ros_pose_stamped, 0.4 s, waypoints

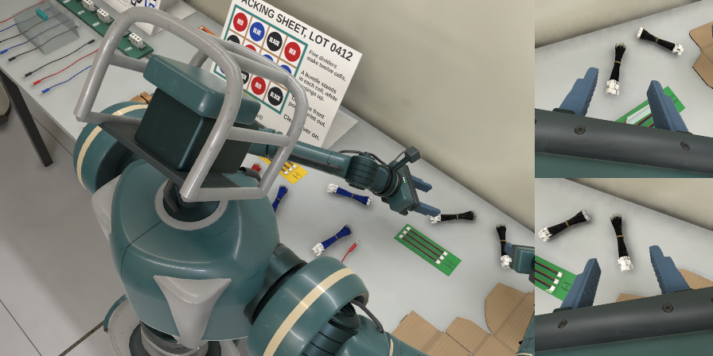R 608 -343 106, 57 42 -71, 60 -80 1, 60. L 574 -120 102, 64 -53 -56, -63 -77 1, 60. Base. Camera -214 -400 1132, 43 44 -78, 72 -70 0
right_pose: {position: {x: 0.6076, y: -0.3431, z: 0.1064}, orientation: {x: -0.876, y: -0.297, z: -0.362, w: 0.117}}
right_gripper: {position: 0.0598}
left_pose: {position: {x: 0.5742, y: -0.1200, z: 0.1023}, orientation: {x: 0.832, y: -0.295, z: 0.440, w: 0.161}}
left_gripper: {position: 0.0598}
base: {forward: 0.0000, left: 0.0000, turn_left: 0.000}

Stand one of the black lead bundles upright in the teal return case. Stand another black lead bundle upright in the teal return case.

right_pose: {position: {x: 0.6159, y: -0.3283, z: 0.0435}, orientation: {x: -0.870, y: -0.310, z: -0.362, w: 0.128}}
right_gripper: {position: 0.0378}
left_pose: {position: {x: 0.5980, y: -0.1300, z: 0.0446}, orientation: {x: 0.833, y: -0.304, z: 0.433, w: 0.162}}
left_gripper: {position: 0.0378}
